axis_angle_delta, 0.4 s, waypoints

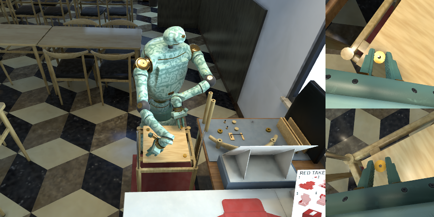R 531 -446 769, -41 -39 -82, -70 72 0, 25. L 443 -104 767, 50 -6 -86, -13 -99 0, 23. Base. Camera 1354 -957 1976, -62 45 -65, 56 83 5

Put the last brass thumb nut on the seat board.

right position: 0.0 0.0 -1.0; gripper: 0.0
left position: 0.1 -0.1 -1.0; rotation: -0.24 -0.54 -0.80 0.1; gripper: 0.0
base: 0.0 0.0 0.0
